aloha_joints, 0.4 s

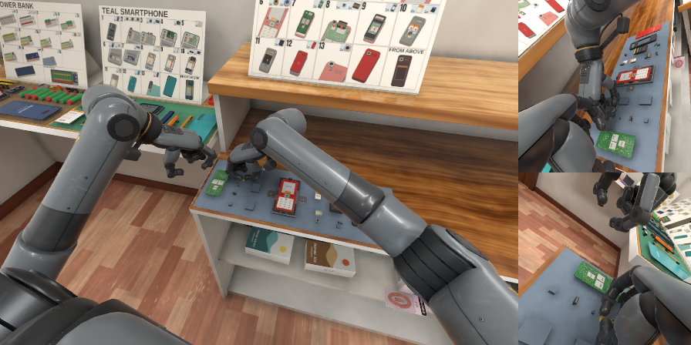R joints 67 2 -55 70 70 -66 -22, 522 247 27, 1 0 -100, -2 100 0, 0, tips 17 37 107, 25 55 109, 6 44 70, -13 41 62. L joints -6 45 25 136 72 -94 -10, 431 340 108, 1 0 -100, -81 59 0, 25, tips 17 -18 107, 27 -75 109, 6 -44 75, -13 -40 67. Torso joints 531. Base. Camera 125 32 506, 65 27 -71, 39 -92 0
[-0.100, 0.793, 0.429, 2.382, 1.254, -1.640, -0.177, 0.26, 0.017, -0.018, 0.107, 0.027, -0.075, 0.109, 0.006, -0.044, 0.075, -0.013, -0.040, 0.067, 1.166, 0.030, -0.954, 1.224, 1.218, -1.153, -0.384, 0.00, 0.017, 0.037, 0.107, 0.025, 0.055, 0.109, 0.006, 0.044, 0.070, -0.013, 0.041, 0.062, 0.531, 0.000, 0.000, 0.000]

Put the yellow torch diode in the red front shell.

[-0.100, 0.792, 0.429, 2.382, 1.254, -1.640, -0.177, 0.26, 0.017, -0.018, 0.107, 0.026, -0.075, 0.109, 0.006, -0.044, 0.074, -0.013, -0.040, 0.067, 1.106, 0.184, -0.878, 1.311, 1.288, -1.223, -0.487, 0.00, 0.017, 0.040, 0.106, 0.025, 0.053, 0.108, 0.006, 0.044, 0.070, -0.013, 0.041, 0.063, 0.531, 0.000, 0.000, 0.000]
